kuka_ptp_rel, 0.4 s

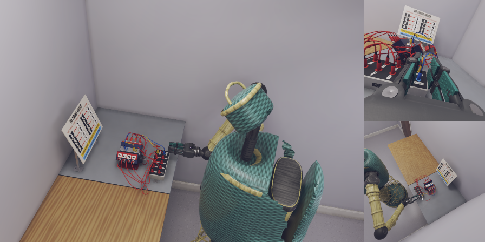R joints 47 89 70 128 -81 61 142, 501 -419 105, 98 21 -1, 21 -98 0, 25. Torso joints 751. Base. Camera 56 934 1534, 21 -73 -65, -94 -34 8

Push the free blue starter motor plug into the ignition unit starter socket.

PTP_REL {A1 0.65, A2 10.74, A3 4.42, A4 9.47, A5 1.63, A6 -6.12, A7 -0.39}
GRIP(71.3)
SET_torso({t1 -0.8})
